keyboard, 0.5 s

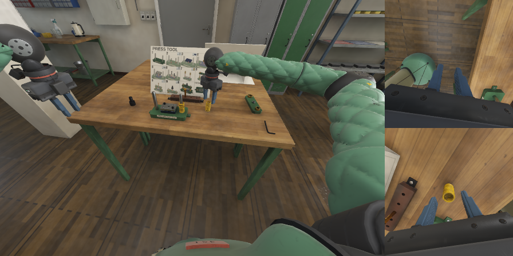R 95 376 632, 0 100 0, 63 0 -77, 52. L -451 282 393, 0 100 0, 30 0 95, 26. Camera 1313, 0 69 73, 100 0 0

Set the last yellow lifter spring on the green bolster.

R> a1 f19
